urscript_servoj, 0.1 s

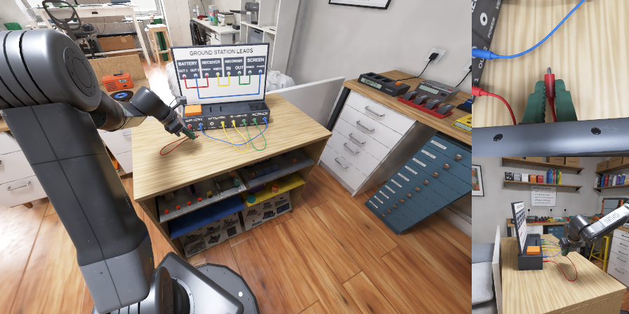R joints 43 36 84 -38 60 100, 336 -495 74, -30 -44 -84, -83 56 0, 11. Torso joints 356. Base. Head -60 45. Camera -128 -72 541, 35 -61 -71, -87 -50 0
servoj([0.7580, 0.6325, 1.4631, -0.6557, 1.0509, 1.7417])
rq_move(229)
set_torso([0.356])
set_base([0.000, 0.000, 0.0000])
set_head([-1.0457, 0.7840])

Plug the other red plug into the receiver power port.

servoj([0.8148, 0.6076, 1.5002, -0.6717, 0.8817, 1.5015])
rq_move(254)
set_base([0.000, 0.000, -0.0001])
